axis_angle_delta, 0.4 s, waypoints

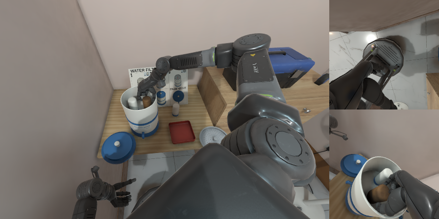R 485 -284 251, -1 -1 -100, 62 78 -2, 32, tips 14 15 124, 15 81 126, 6 43 74, -10 40 66, -21 39 59. L 241 19 -19, -26 -83 -50, 12 -54 83, 96, tips 15 12 123, 21 -106 124, 4 -106 125, -13 -107 122, -28 -104 102. Base. Head -39 50. Camera 51 -51 734, 50 -41 -76, -63 -77 0

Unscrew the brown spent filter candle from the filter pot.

right position: -0.1 0.1 0.0; rotation: 0.00 -0.01 -1.00 29.6; gripper: 3.4; thumb: 0.0 -0.2 0.0; index: 0.0 -0.1 0.0; middle: 0.0 0.0 0.0; ring: -0.1 0.0 0.0; little: 0.0 0.0 0.0
left position: 0.0 0.0 0.0
base: 0.0 0.0 0.0
